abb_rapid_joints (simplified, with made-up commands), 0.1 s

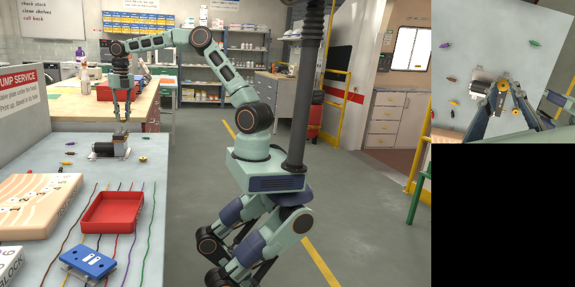R joints 54 40 35 68 -22 77 -136, 518 -332 153, 1 0 -100, -91 -42 -1, 28. Torso joints 224. Base. Camera 397 1007 455, -21 -93 -31, -98 21 5
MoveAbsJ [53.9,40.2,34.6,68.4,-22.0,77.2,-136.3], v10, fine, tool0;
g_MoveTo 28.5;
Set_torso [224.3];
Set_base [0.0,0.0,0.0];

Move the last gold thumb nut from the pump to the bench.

MoveAbsJ [54.5,44.5,31.9,64.9,-22.4,75.8,-133.9], v300, fine, tool0;
g_MoveTo 24.3;
Set_base [-0.1,0.0,0.0];
